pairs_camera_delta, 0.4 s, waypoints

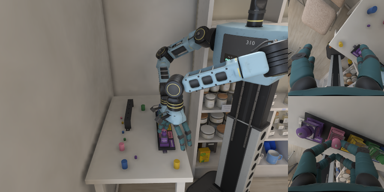R 125 157 1105, 5 89 46, -36 -41 84, 14, tips 19 -14 129, 19 16 131, -19 4 125, -19 -5 126. L 119 160 766, 4 89 46, -59 -35 73, 112, tips 19 66 131, 19 -66 131, -19 -66 131, -19 66 131. Base. Camera 741, -4 -89 -46

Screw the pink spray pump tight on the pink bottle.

R: position x=-3 y=+9 z=-17 rotation rx=+2.8 ry=+55.4 rz=+28.6 grip=-13 thumb thumb_x=+0 thumb_y=+32 thumb_z=-20 index index_x=+0 index_y=-46 index_z=-39 middle middle_x=+0 middle_y=-32 middle_z=-28 ring ring_x=+0 ring_y=+32 ring_z=-27 | L: position x=+0 y=+0 z=+0 rotation rx=+0.1 ry=+0.0 rz=+0.0 | base forward=+0 left=+0 turn_left=+0.0
